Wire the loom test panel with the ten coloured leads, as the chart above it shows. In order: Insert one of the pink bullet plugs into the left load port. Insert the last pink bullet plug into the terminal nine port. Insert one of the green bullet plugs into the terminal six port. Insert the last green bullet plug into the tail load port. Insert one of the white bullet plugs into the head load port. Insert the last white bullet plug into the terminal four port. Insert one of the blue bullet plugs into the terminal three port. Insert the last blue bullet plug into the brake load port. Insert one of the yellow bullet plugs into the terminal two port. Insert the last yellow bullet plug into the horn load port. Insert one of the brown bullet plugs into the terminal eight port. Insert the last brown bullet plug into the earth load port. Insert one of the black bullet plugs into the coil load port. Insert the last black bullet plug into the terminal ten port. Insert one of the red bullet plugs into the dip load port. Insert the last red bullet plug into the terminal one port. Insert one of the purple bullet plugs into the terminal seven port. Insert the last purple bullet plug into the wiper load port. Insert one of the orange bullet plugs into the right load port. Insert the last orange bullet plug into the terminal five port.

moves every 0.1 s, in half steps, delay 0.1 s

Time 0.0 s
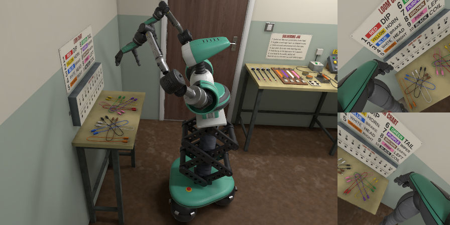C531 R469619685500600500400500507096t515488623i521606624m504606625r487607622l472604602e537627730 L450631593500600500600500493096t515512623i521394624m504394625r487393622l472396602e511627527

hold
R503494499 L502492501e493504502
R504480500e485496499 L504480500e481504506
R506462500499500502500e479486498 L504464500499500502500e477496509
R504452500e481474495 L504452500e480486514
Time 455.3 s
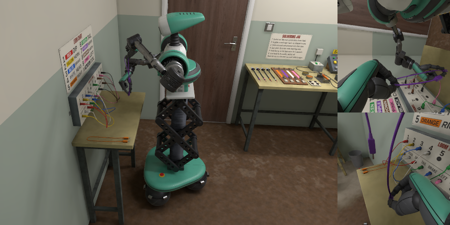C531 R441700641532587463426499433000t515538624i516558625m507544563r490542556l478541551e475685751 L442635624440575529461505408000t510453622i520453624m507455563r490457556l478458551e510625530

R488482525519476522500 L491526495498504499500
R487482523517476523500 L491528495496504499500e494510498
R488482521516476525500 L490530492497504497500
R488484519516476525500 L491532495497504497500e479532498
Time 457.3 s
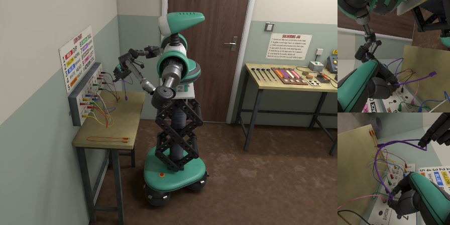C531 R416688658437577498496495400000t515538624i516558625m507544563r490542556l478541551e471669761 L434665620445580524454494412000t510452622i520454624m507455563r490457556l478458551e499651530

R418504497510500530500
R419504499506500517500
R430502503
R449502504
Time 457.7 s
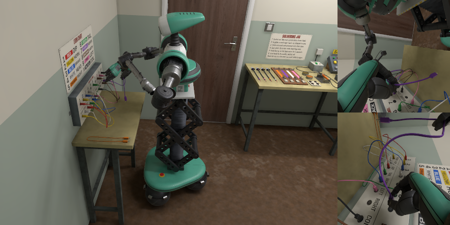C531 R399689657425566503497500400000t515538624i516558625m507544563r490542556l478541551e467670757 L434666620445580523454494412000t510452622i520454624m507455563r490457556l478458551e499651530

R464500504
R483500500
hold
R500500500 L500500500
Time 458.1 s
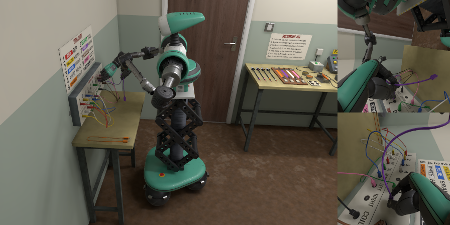C531 R393689658425566503497500400000t515538624i516558625m507544563r490542556l478541551e465670755 L434666620445580523454494412000t510452622i520454624m507455563r490457556l478458551e499651530

hold
hold
hold
hold
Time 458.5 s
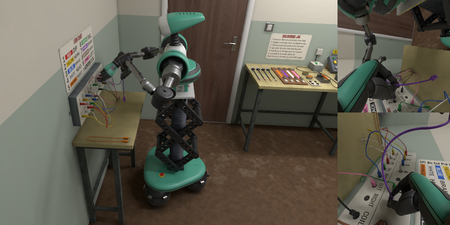C531 R393689658425566503497500400000t515538624i516558625m507544563r490542556l478541551e465670755 L434666620445580523454494412000t510452622i520454624m507455563r490457556l478458551e499651530

hold
hold
R497506501499500497500
R497512501
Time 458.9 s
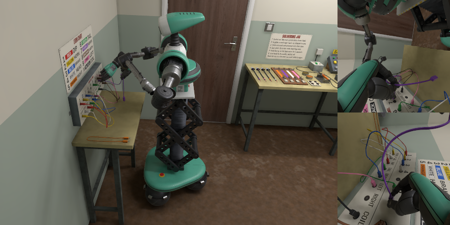C531 R393689658425566502497500400000t515538624i516558625m507544563r490542556l478541551e465670755 L434666620445580524454494412000t510452622i520454624m507455563r490457556l478458551e499651530

R496510500499500497500
R496502500
R494498500
R491498501
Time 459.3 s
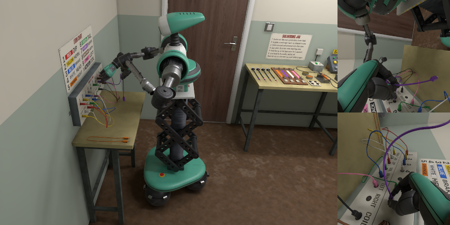C531 R392691658426567502497499400000t515538624i516558625m507544563r490542556l478541551e465670754 L434666620445580524454494412000t510452622i520454624m507455563r490457556l478458551e499651530

R489500500
R489500500
hold
hold
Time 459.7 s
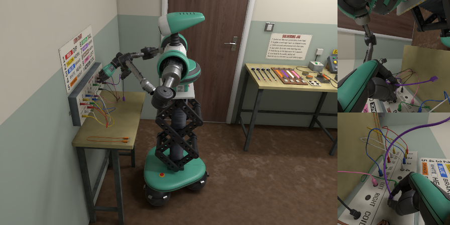C531 R390691658426567502497499400000t516538624i516558625m507544563r490542556l478541551e464670754 L434666620445580523454494412000t510452622i520454624m507455563r490457556l478458551e499651530

hold
R495500502
R492500503501500503500t503526488i505474487m499501499r499501499l500501499
R490500503501500513500
R493502502502500524500
R493504502502500529500
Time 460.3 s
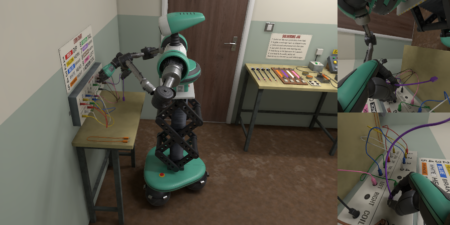C531 R389691658423564502497500400000t516538624i516558625m506545563r490543556l478542551e465670754 L435666620445580524454494412000t510452622i520454624m507455563r490457556l478458551e499651530

R492504503501500530500
R488504504501502532500
R486504503501502530500
R481502506501500520500
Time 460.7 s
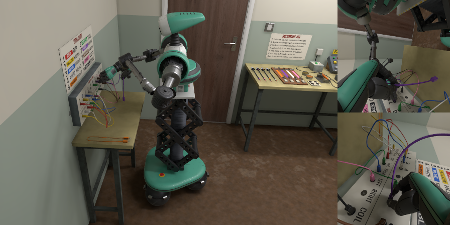C531 R388691658412547502497500400000t517538624i517558625m506545562r489543555l478542551e469676755 L434666620445580524454494412000t510452622i520454624m507455563r490457556l478458551e499651530

R476500506
R469500508500502504500e493492497
R467500509
R477504504
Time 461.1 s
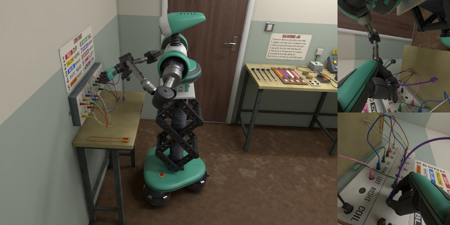C531 R386691658408539502497500400000t518538624i517558625m506545562r489543555l478542551e471677755 L435665620445580524454494412000t510452622i520454624m507455563r490457556l478458551e499651530

hold
hold
hold
R493502506t500521492i503480492
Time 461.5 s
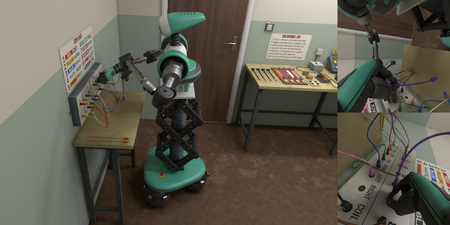C531 R385691658408539502497499400000t518538624i516558624m506545562r489543555l478542551e470677754 L435666620445580524454494412000t510452622i520454624m507455563r490457556l478458551e499651530

R498502506t500507498i501493498
R499502504t500499500i501500500
R500502504t500499500i500501500
R513502501501500503500t500498500i500501500
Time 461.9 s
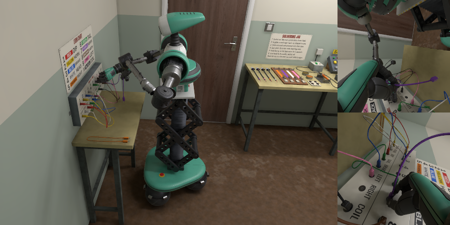C531 R385691658408538502497500400000t518537624i516560625m506545562r489543555l478542551e470677755 L434666620445580524454494412000t510452622i520454624m507455563r490457556l478458551e499651530

R529502498500500504500t500498500i500501500
R538502495500500506500t500497500i500502499
R536500496500500506500
R522498498t500496500m500500502r500499502l500499501
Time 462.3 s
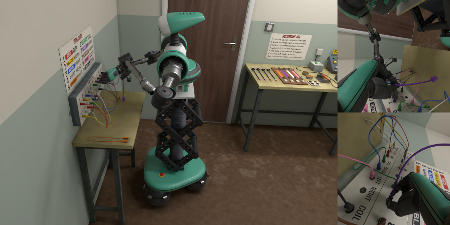C531 R390692658407536503497500400004t518534624i516562625m506545562r489543555l478542551e473680756 L434666620445580524454494412000t510452622i520454624m507455563r490457556l478458551e499651530

Rt499496500i500501501m500499505r500499504l500499503
R500500500t498496500i499501501m500497506r500498507l500499504
Rm500500505l501498506
Rt498499500m500500503r500500503l501499503
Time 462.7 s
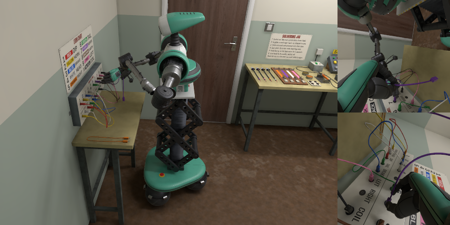C531 R393691658406534503497500400009t517530624i516564625m506544567r490541559l477541553e475681756 L434666620445580524454494412000t510452622i520454624m507455563r490457556l478458551e499651530

R496502500m500500502r500500502l501500503
R491502501t499502500i500497500m500500506r500500504l501499503
R492502499t499504500i500495500m500500505
Rt500504500
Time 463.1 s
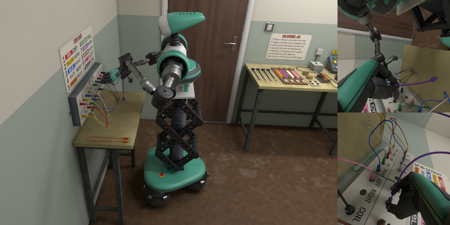C531 R392692658406534503497500400009t515529624i515564625m506543571r490541564l478540558e475681756 L434666620445580523454494412000t510452622i520454624m507455563r490457556l478458551e499651530

Rt500504500i501495500
Rt500504500i501495500
Ri501495500
Rt500504500i500495500
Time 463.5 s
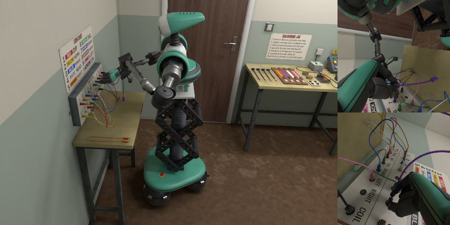C531 R391692658406534503497500400002t515534624i516558626m506543574r490541566l479539559e475681755 L434666620445580523454494412000t510452622i520454624m507455563r490457556l478458551e499651530

Rt500504500i500495500
Rt500504500i500500499
R499498502t500505499i501493498
Rt501515495i503483494m500500497r500500497l500501498
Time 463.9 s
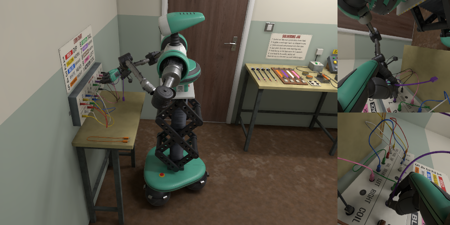C531 R392692658406534502497500400000t515537625i516555626m506543574r490541566l479539559e475681755 L434666620445580523454494412000t510452622i520454624m507455563r490457556l478458551e499650530

Rt503523490i505474489l501500497
Rt503525489i505472487m500500497
Rt503526489m500500497r500500497l501501497
Rm500500497l501500497
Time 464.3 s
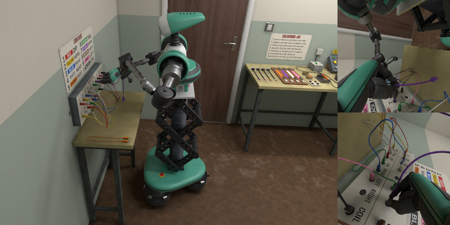C531 R392692658406534502497500400000t515538624i516553626m506543571r490540563l479539557e475681756 L434666620445580524454494412000t510452622i520454624m507455563r490457556l478458551e499651530

Ri505473487m500500497r500500497
Rm500500497r500501497l500500498
hold
Rm500500497r500501497l500501498
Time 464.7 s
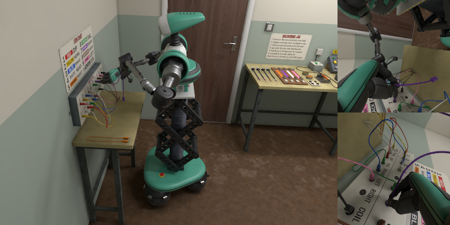C531 R392692658406534502497500400000t515538624i516553626m506544568r490540560l479539554e475681756 L434666620445580524454494412000t510452622i520454624m507455563r490457556l478458551e499651530

hold
Rm500500497r500501498l500501498
R493500502
R487500501
R480498503m500501499r500501499l500501499
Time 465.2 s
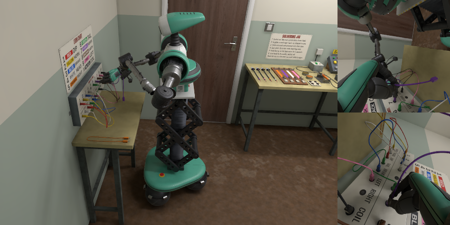C531 R392692658406535502497500400000t515538624i516553626m506544564r490542557l478541551e474681756 L434666620445580524454494412000t510452622i520454624m507455563r490457556l478458551e499651530

R474498505
R469500508501502503500
R463502507
R460504508
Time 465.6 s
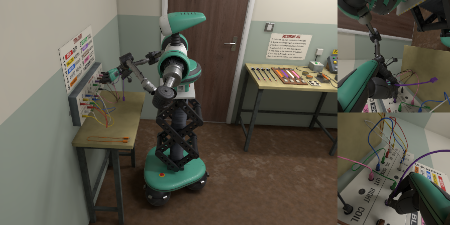C531 R390691657406534502498499400000t515538624i516553626m506545563r490543556l478542551e474680755 L435665620445580524454494412000t510452622i520454624m507455563r490457556l478458551e499650530

R460500510
R457500511
hold
hold
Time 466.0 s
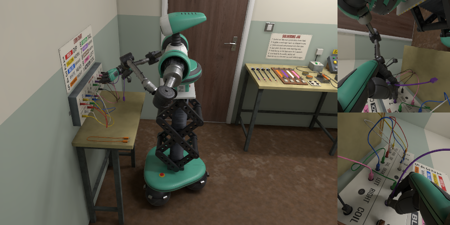C531 R390691657406534502498499400000t517538625i517553626m506545563r490543556l478542551e473680755 L436665620445580524454494412000t510452622i520454624m507455563r490457556l478458551e499650530

hold
R472504511
R488504510t500521491i504479490m500500502r500500501l500499501
R496504509t499506497i501495497m500500506r500497503l501499503
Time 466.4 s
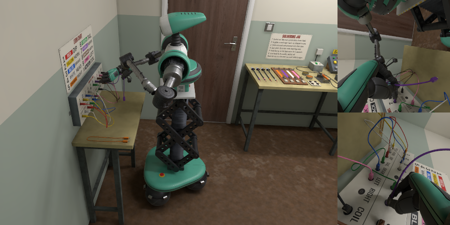C531 R390691657406534502498499400000t517538625i516553626m506545563r490543556l478542551e473680755 L435665620445580524454494412000t510452622i520454624m507455563r490457556l478458551e499650530

R505502508501502498500t498493499i499508499m500499509r500497506l501498507
R515494506499502491500t499489500i499510499m500499506r500498508l501498505 L499500502501500498500
R526484506498502482500t499488501i499510499m500500503l500499503 L501498503502498494500
R540472513497500473500t500494501m500500502l500500502 L502498501505494491500
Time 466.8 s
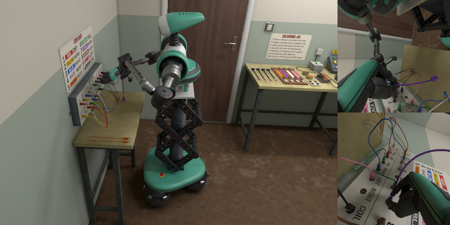C531 R392691659408538503496499400005t515532624i516561625m506544571r490540563l479539557e474680756 L434666620446581524454495411000t510452622i520454624m507455563r490457556l478458551e499651530

R550466521496500466500i500502500m500500502r500500502l500500502 L503498499506490489500
R555464530493502463500m500500502 L503500499509486486500
R558466533492504460500t500501500m500500502r500500501l500500502 L500500500510486485500
R556470528493506461500 L500500500513486483500
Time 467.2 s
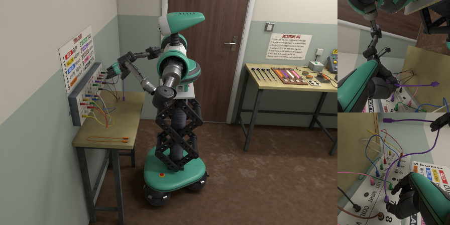C531 R403685664420559502495496400011t515528624i515565625m506544573r490540566l479539558e474672762 L435666620452584525461505408000t510452622i520454624m507455563r490457556l478458551e500650530

R551478517493510463500 L500500500513484482500
R547488507495516464500 L501500498516484480500
R541494499496520466500 L501500498518484481500
R536498495495524468500 L501502498517484483500
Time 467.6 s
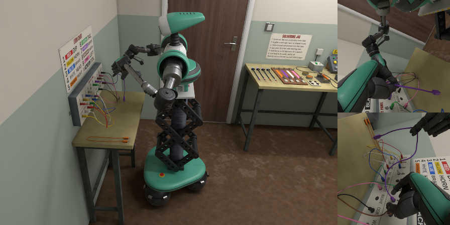C531 R415682667438579505484494401010t515529624i515565625m506544574r490540566l478539560e474666765 L435666620460587529474519406000t510452622i520454624m507455563r490457556l478458551e502653530

R533502491494526470500 L501502498516486485500
R532506489494526472500 L503500499516488485500
R531508486493526474500 L503500499516488487500
R529508485491526473500 L501500498512490490500
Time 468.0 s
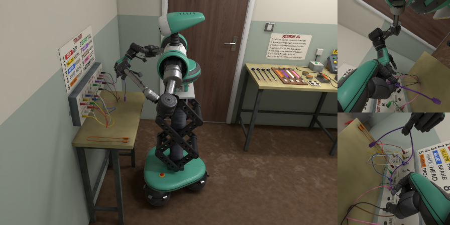C531 R423683666458590511465495407010t515529624i516565625m506544574r490540566l478539560e470668761 L436666620467587536487534407000t510452622i520454624m507455563r490457556l478458551e505662532

R527510485491528473500 L501500498510492491500
R525512486490528475500 L501500498508494495500
R525512486490528477500 L502500501506496496500
R525510486487528478500 L502500501
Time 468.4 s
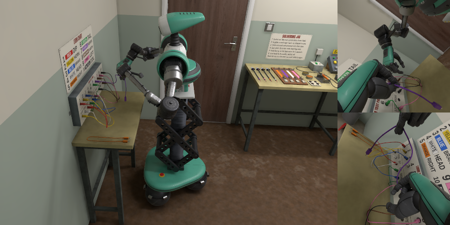C531 R429685662478597511445497416010t515529624i515565625m506544574r490540566l478539560e466671755 L436667620470586541494541409000t510452622i520454624m507455563r490457556l478458551e507667534

R522510487485528477500e498512489
R520512486484528479500
R518514487484528481500
R518512487481528482500
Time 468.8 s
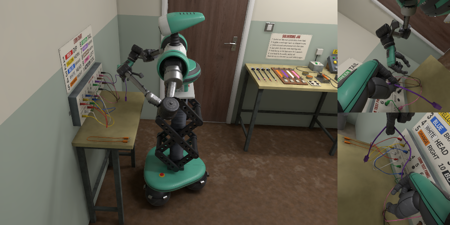C531 R434688659496600503429499430010t515529624i516565625m506544574r490540566l478539560e466674752 L436667620471586541495542409000t510452622i520454624m507455563r490457556l478458551e508668534

R516512487481528482500
R513512488480528484500
R513512488478526485500
R511514487477526487500
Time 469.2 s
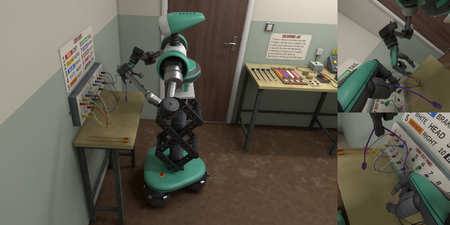C531 R438691656507599488415500447010t515529624i516565625m506544574r490540566l478539560e469679751 L436667620471586541495542409000t510452622i520454624m507455563r490457556l478458551e508668534

R509514488477528487500
R507512488476528489500
R507514488476528491500
R507514488475528493500
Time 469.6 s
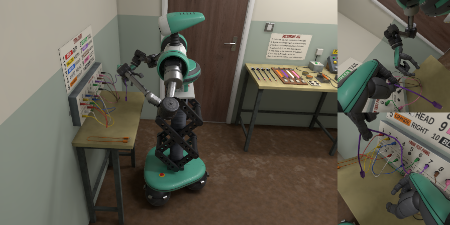C531 R440693652511594469406500465010t515529624i516565625m506544574r490540566l478539560e475685751 L436667620471586541495542409000t510452622i520454624m507455563r490457556l478458551e508668534

R507514488475528493500
R508514486474528494500
R508516484474528496500
R508516479475528499500
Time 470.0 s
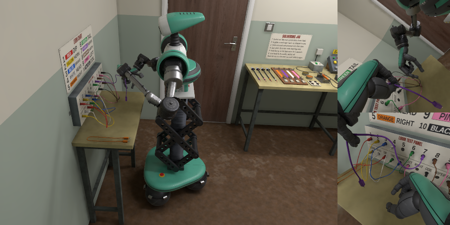C531 R441696649507586449401500486010t515529624i516565625m506544574r490540566l478539560e483691751 L436667620471586541495542409000t510452622i520454624m507455563r490457556l478458551e508668534

R507516477475526499500
R505512470479520498500
R503508463487516499500e508526467
R499504463493508502500
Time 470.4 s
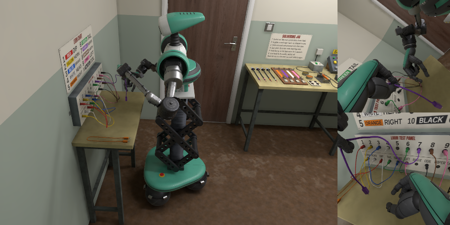C531 R442699642498576436400500504010t515529624i516565625m506544574r490540566l478539560e492698748 L436667620470586541495542409000t510452622i520454624m507455563r490457556l478458551e508668534

R498502467497502501500
R499500480
hold
hold
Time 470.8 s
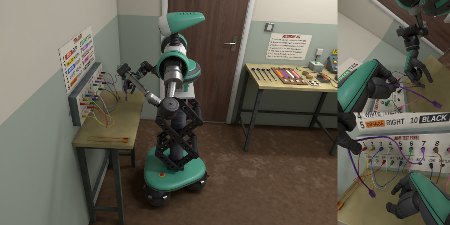C531 R442699636496575434400500506010t515529624i516565625m506544574r490540566l478539560e490701741 L436667620471586541495542409000t510452622i520454624m507455563r490457556l478458551e508668534

hold
hold
R495500496503494499500
R491500490504486500500
R486500482506480500500
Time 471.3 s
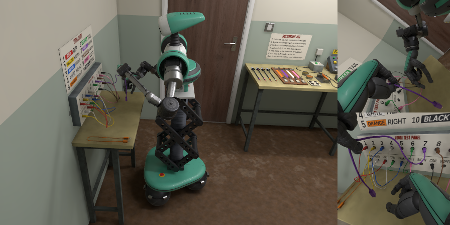C531 R442699636498576435400500503010t515529624i516565625m506544574r490540566l478539560e489701741 L436667620470586541495542409000t510452622i520454624m507455563r490457556l478458551e508668534

R483500478508474501500
R480500475510470502500
R480500473510470502500
R487500473508476501500
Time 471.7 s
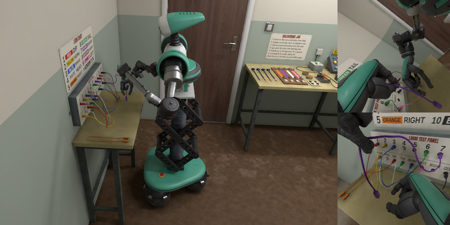C531 R438700631510580441401500483010t515529624i515565625m506544574r490540566l478539560e482698740 L436667620470586541495542409000t510452622i520454624m507455563r490457556l478458551e508668534

R495500473506484502500
R502500473502492501500
R505502476
R505502487
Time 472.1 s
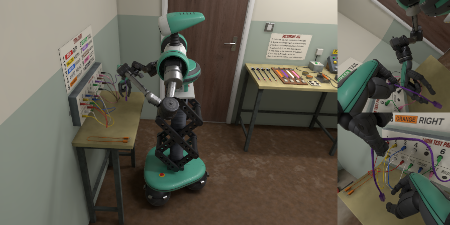C531 R438700625516582445404500473010t515529624i516565625m506544574r490540566l478539560e476696735 L436667620471586541495542409000t510452622i520454624m507455563r490457556l478458551e508668534

hold
hold
R504498491
R506498483502500501500
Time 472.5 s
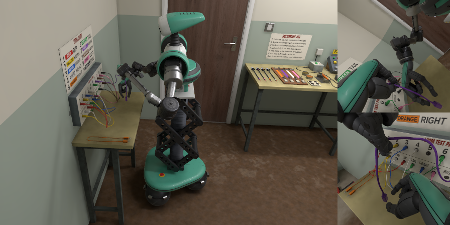C531 R438701624516582445404500473010t515529624i515565625m506544574r490540566l478539560e476696734 L436667620471586541495542409000t510452622i520454624m507455563r490457556l478458551e508668534

R507500481
R506502485
R504502491
R502500494
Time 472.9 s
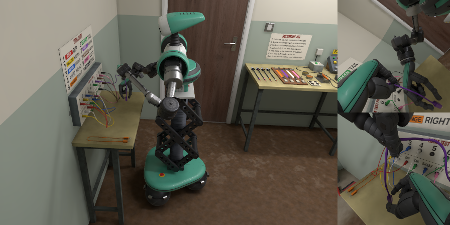C531 R439701621515583446404500473010t515529624i516565625m506544574r490540566l478539560e475697730 L436667620471586541495542409000t510452622i520454624m507455563r490457556l478458551e508668534

R501500496
hold
hold
Rt500503500i500499500
Rt500505500i500497500
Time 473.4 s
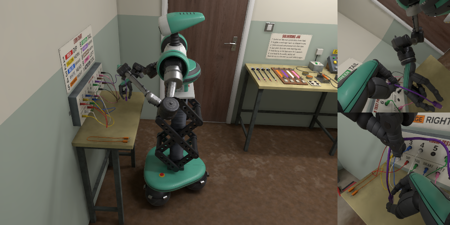C531 R440701620515583446404500473010t515529624i516565625m506544574r490540566l478539560e475697729 L436667620471586541495542409000t510452622i520454624m507455563r490457556l478458551e508668534

hold
Rt500504500i500497500
Rt500504500i500496500
Rt500504500
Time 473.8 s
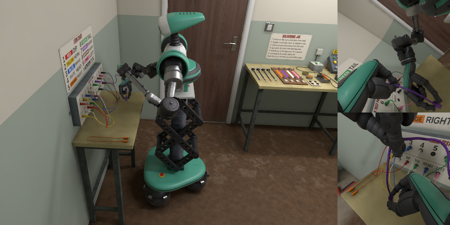C531 R440701620515583446404500473004t515534624i516562625m506544574r490540566l478539560e475697729 L436667620471586541495542409000t510452622i520454624m507455563r490457556l478458551e508668534

Rt500504500i500496500
Rt500504499i500496499
Rt501514495i502486495m500500497r500500498l501500498
Rt503524489i505477489r500500497
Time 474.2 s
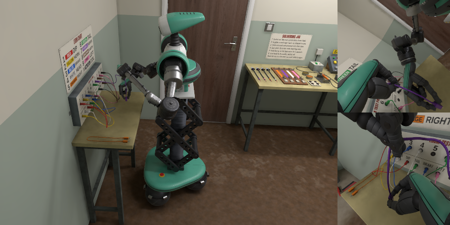C531 R440701620515583446404500473000t515536625i516560625m506544574r490540566l478539560e475697729 L436667620471586541495542409000t510452622i520454624m507455563r490457556l478458551e508668534

Rt503527487i505475488m500500497l501500497
Rt503527488i505474488m500500497r500500497
Rm500500497r500500497l500500498
Rm500500497r500500497l500500498
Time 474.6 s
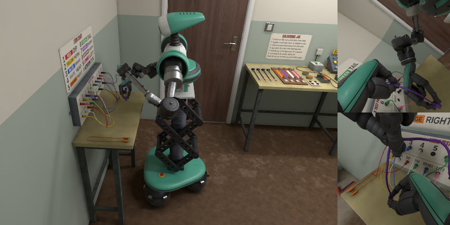C531 R440701620515583446404500473000t515538624i516559625m506544570r490540563l479539557e475697729 L436667620471586541495542409000t510451622i520454624m507455563r490457556l478458551e508668534

Rm500500497r500500497l500500498
hold
Rm500500497r500501497l500501498
L498500499t507489496i500511495
Rm500500497l500501498 L493500497t506496498i499506497m500500502r500501502l500501501
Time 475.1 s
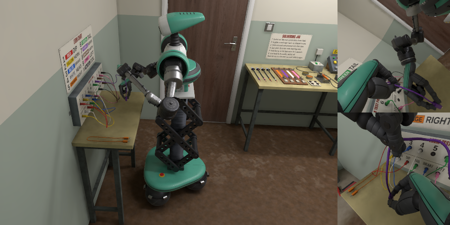C531 R440701620515583446404500473000t515538624i516559625m507544566r490540559l479540554e475697729 L436667620471586541495542409000t510451622i520454624m507455563r490457556l478458551e508668534

Rm500500497r499501498l500501498 L485500494t506510502i498493501m500501504r500503504l501502505
L480498490t506518503i497482502m500501509r500502508
L477498487t507519503i497479502m500500506r500501507l501501507
Rt504526488m500501499r500502499l500501499 L482496487m500500506
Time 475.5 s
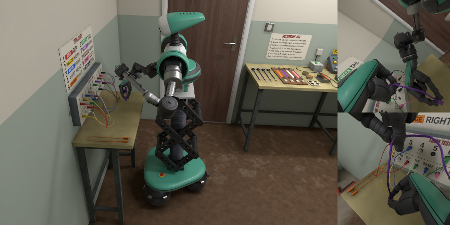C531 R440701620515583446404500473000t515538624i516559625m507544563r490541557l478541552e475697729 L433667618471586541495542409000t508456622i518453623m507456567r490460561l479460555e506667534

L489490485t502506500i499494500m500501504r500500502l500501502
R502494505506494502500 L499476485t500501500m499501503r500500501l500500501
R506490513513488505500 L507462481
R508484518522484509500 L514448469497500503500r500500501
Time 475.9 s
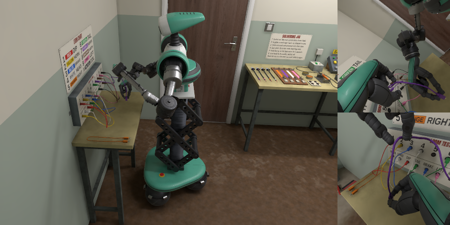C531 R440700621516584449405500470000t515538624i516559625m507545562r490543556l478542551e474696729 L431663615470586541494542409010t515471624i515435625m506457574r490460565l479461559e505665533

R510482523526480510500 L519440456492500505500
R512480524527476513500 L524450443484498509500
R514482525529476513500e462462505 L527462435478498513500e511500498
R512482526527476514500 L523476440478498513500
